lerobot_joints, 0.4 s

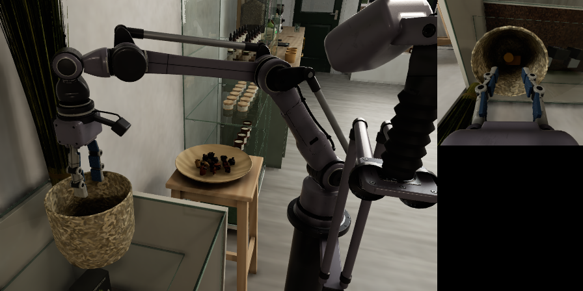R joints -31 36 82 0 90 29, 489 290 1094, 0 0 -100, -3 100 0, 49. Camera 102 781 1464, 21 -87 -44, -97 -24 3
{"j1.pos": -30.6, "j2.pos": 35.8, "j3.pos": 82.5, "j4.pos": 0.3, "j5.pos": 90.0, "j6.pos": 28.6, "grip.pos": 46}

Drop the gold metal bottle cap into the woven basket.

{"j1.pos": -30.6, "j2.pos": 33.2, "j3.pos": 74.5, "j4.pos": 0.2, "j5.pos": 89.7, "j6.pos": 28.6, "grip.pos": 82}
